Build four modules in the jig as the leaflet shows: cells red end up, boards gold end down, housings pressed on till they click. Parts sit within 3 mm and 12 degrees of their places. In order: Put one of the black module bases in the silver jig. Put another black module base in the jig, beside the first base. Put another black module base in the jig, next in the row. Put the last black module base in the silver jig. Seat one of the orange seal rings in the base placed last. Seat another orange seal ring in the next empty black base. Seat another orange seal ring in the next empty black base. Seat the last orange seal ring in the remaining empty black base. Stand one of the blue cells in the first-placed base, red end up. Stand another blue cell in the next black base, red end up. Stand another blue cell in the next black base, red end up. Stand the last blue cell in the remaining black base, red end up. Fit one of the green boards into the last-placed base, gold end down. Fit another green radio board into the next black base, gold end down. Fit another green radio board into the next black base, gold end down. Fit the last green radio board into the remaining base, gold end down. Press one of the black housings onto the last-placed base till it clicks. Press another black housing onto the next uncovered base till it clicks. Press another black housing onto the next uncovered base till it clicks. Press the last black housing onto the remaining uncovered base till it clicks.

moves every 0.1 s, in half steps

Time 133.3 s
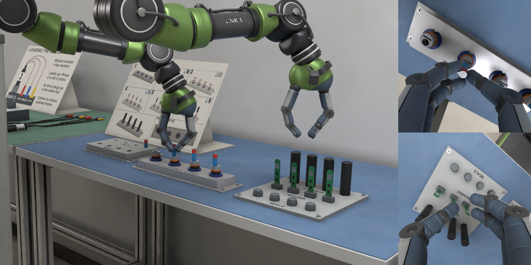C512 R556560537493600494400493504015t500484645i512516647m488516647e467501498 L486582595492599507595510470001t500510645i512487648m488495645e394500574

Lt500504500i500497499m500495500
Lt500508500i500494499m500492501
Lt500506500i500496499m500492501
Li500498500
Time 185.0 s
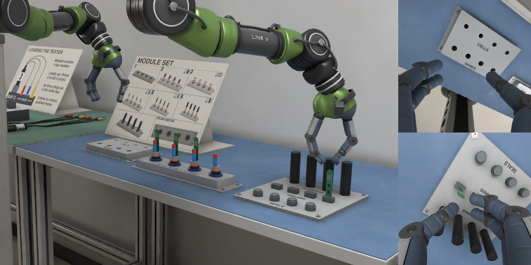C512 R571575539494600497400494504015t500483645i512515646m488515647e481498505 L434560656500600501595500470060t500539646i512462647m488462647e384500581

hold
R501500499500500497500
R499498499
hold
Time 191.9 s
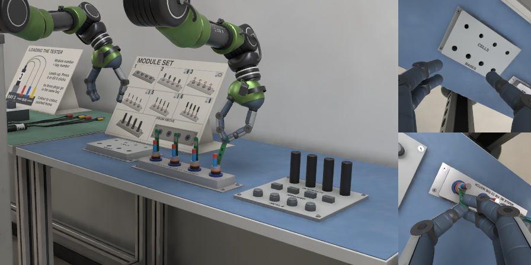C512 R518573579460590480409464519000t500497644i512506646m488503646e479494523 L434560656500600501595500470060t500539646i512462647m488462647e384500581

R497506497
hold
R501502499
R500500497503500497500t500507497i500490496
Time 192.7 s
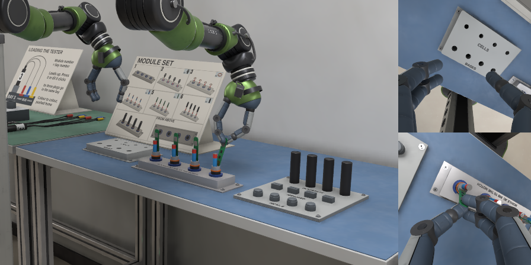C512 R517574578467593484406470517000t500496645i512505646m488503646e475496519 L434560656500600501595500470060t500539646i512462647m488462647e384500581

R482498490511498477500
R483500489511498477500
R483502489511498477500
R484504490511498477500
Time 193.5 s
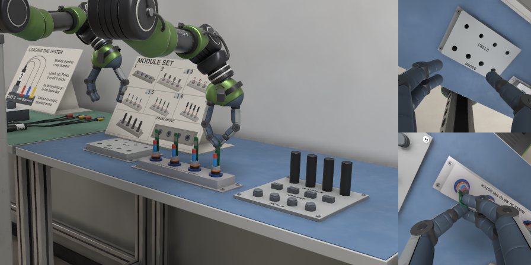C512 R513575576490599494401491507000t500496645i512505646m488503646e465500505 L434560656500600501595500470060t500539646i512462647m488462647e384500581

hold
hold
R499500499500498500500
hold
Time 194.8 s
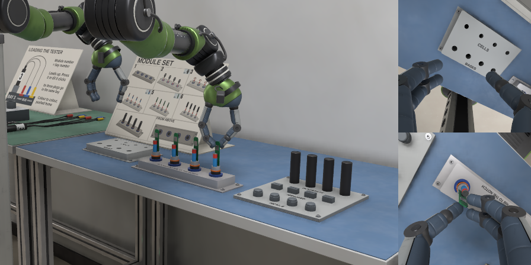C512 R512575576491599495400492503007t500487645i512513646m488510646e464501503 L434560657500600501595500470060t500539646i512462647m488462647e384500581

Ri500502501
Rt500499501m500502501
R500494497
R500490497i500499500
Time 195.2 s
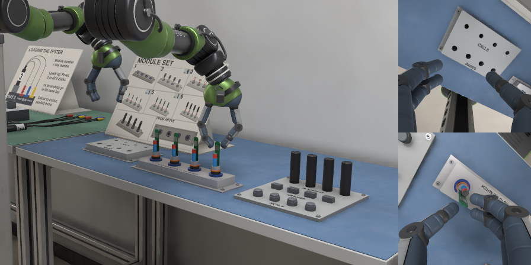C512 R512575576492599495400492503015t500483646i512516647m488515647e464501503 L434560656500600501595500470060t500539646i512462647m488462647e384500581

R500480497
R499470499
R510466499t500492500i500508500m500508500
R528466497501500499500t500491500i500509500m500510500
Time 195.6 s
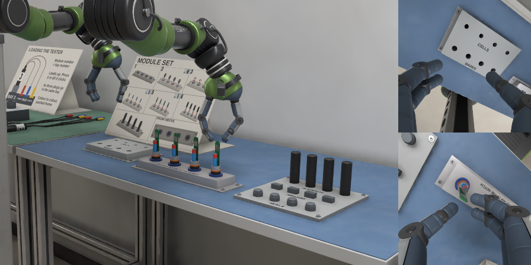C512 R513570576492600495400492503021t500480646i512518647m488518647e463501502 L434560656500600501595500470060t500539646i512462647m488462647e384500581

R558476496501498499500
R589490496503496497500
R613502494503496494500
R627510494504494493500
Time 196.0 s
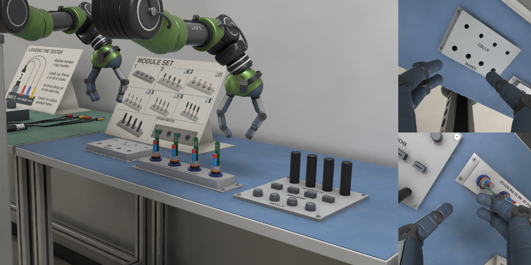C512 R528569576493600496400493501033t500475646i512524647m488525647e467500505 L434560656500600501595500470060t500539646i512462647m488462647e384500581

R632512493506494492500
R633514492506494492500
R626514493506494492500
R615514493504494493500
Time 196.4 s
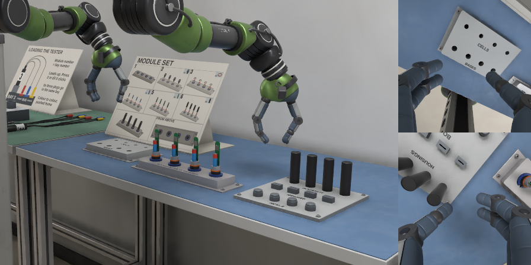C512 R549571575497600499400497497033t500474646i512524647m488525647e475498512 L434560656500600501595500470060t500539646i512462647m488462647e384500581

R591516494504496493500
R561518496
R531516497
R513510499
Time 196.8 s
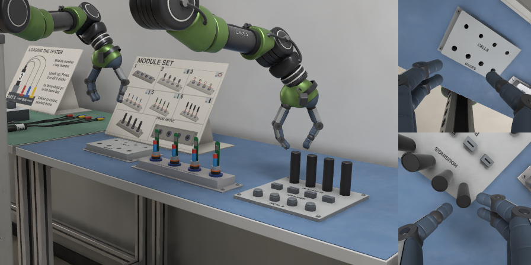C512 R560575575499600500400499496033t500474646i512524647m488525647e482496516 L434560656500600501595500470060t500539646i512462647m488462647e384500581

hold
R500500497501498499500
hold
hold
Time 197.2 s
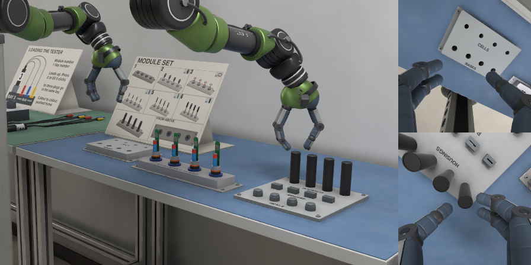C512 R560575575499600500400499495033t500474646i512524647m488525647e482496516 L434560656500600501595500470060t500539646i512462647m488462647e384500581

R499498499
R499500499
R500510500
R500524500
R500532500
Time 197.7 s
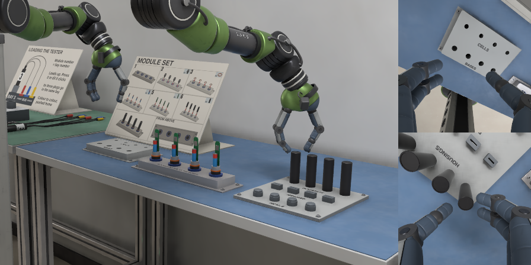C512 R560577575500600500400500495033t500474646i512524647m488525647e483495516 L434560656500600501595500470060t500539646i512462647m488462647e384500581

R499534499
R500526500
R500516500
R499508499
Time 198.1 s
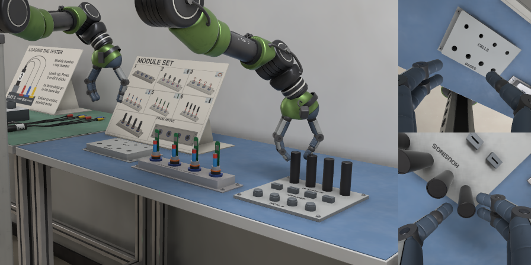C512 R560582575499600500400499495033t500474646i512524647m488525647e485494518 L434560656500600501595500470060t500539646i512462647m488462647e384500581

hold
hold
Rt500505500i500495500m500495500
Rt500506500i500494500m500494500
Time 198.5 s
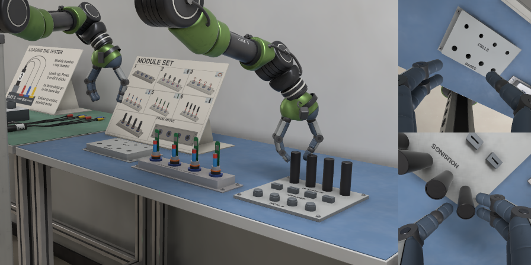C512 R560582575500600501400500495029t500476646i512523647m488523647e485494518 L434560656500600501595500470060t500539646i512462647m488462647e384500581

hold
Rt500506500i500494500m500494500
Rt500506500i500494500m500494500
Rt500506500i500494500m500494500
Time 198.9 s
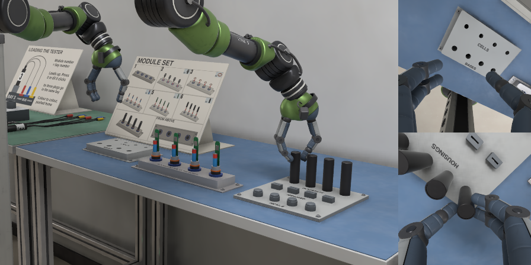C512 R560582575500600501400500495017t500482646i512517647m488517647e485494518 L434560656500600501595500470060t500539646i512462647m488462647e384500581

Rt500501499i500499499m500494499
Rt500506497i500495498m500496498
Rt500511496i500492497m500493497
Rt500513495i500490497m500493497
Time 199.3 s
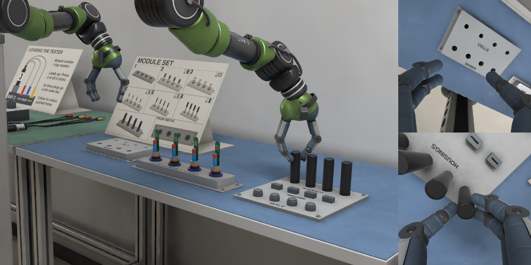C512 R560582575499600500400500495015t500484645i512517647m488515647e485494518 L434560656500600501595500470060t500539646i512462647m488462647e384500581

Rt500510496i500492497
Rt500509497i500491497
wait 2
R500490500
R499480499
R499466499
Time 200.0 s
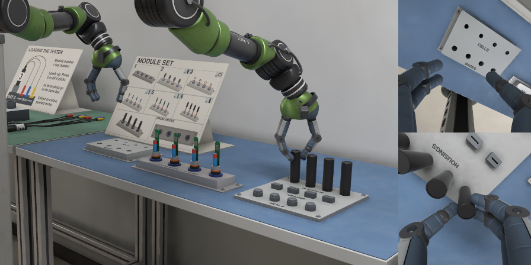C512 R560581575499600500400499495015t500484645i512517647m488515647e484495518 L434560656500600501595500470060t500539646i512462647m488462647e384500581

R496456499499500499500
R480448506
R459444516
R426450528
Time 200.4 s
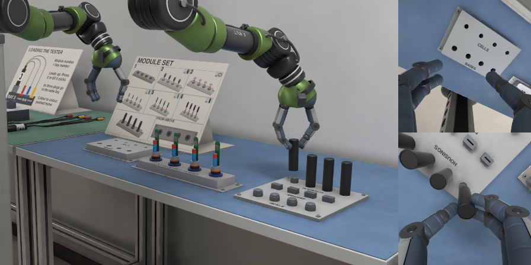C512 R558573576500600500400500495015t500484645i512517647m488515647e481496515 L434560656500600501595500470060t500539646i512462647m488462647e384500581

R401456537t500510496i500490496m500492497
R381464542500500503500t500512496i500489496m500491497
R376468545t500513495i500488496
R376470548m500491496
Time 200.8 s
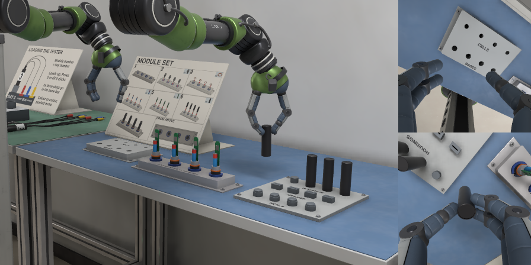C512 R540567583500600500400500495014t500484645i512516647m488515647e473498512 L434560656500600501595500470060t500539646i512462647m488462647e384500581

R374472547
R376470548
R374470547500500503500
R376470548
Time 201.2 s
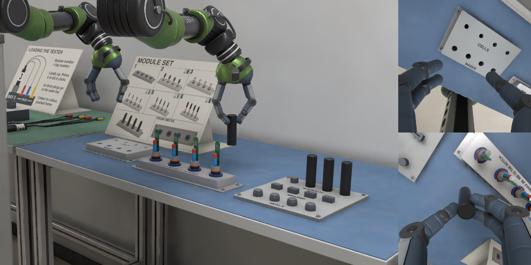C512 R520562591500600500400500495014t500484645i512516647m488515646e467499511 L434560656500600501595500470060t500539646i512462647m488462647e384500581

R374470547
R374470547500500503500
R373470548
R373470548501500504500
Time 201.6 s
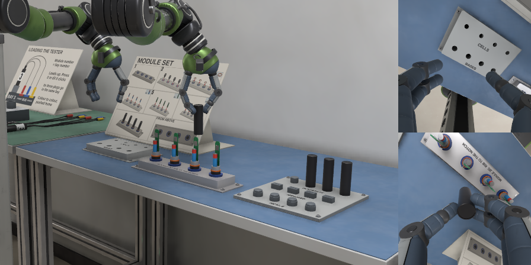C512 R499557599499600500400499495014t500484645i512516647m488515646e463499513 L434560657500600501595500470060t500539646i512462647m488462647e384500581

R376472548
R387480542
R401490537500500503500
R429504525
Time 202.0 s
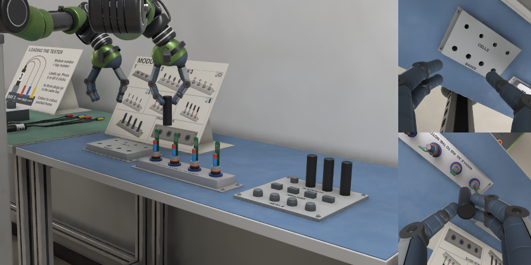C512 R479554607498600500400498495014t500484645i512516647m488515646e460498519 L434560657500600501595500470060t500539646i512462647m488462647e384500581

R456514516t500509497i500491497m500494498
R480514506
hold
Rt500509497
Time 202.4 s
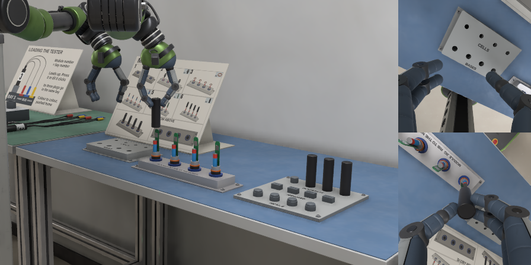C512 R474556609497600500400497495015t500484645i512516647m488515646e459497521 L434560657500600501595500470060t500539646i512462647m488462647e384500581

hold
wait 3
R501498496
hold
hold
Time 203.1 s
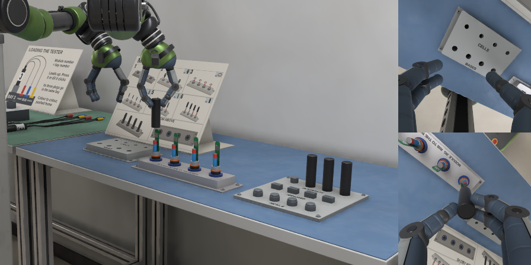C512 R474556609497600500400497495015t500484645i512516647m488515646e459497521 L434560657500600501595500470060t500539646i512462647m488462647e384500581

hold
hold
R497506497496500499500
R497514497494500497500
R499530499494500497500
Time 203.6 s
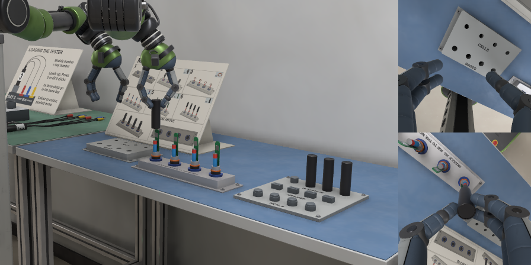C512 R474557609498600499400498495015t500484645i512516647m488515646e459497522 L434560657500600501595500470060t500539646i512462647m488462647e384500581

R500542497
R500556497
R500562497
R500556497
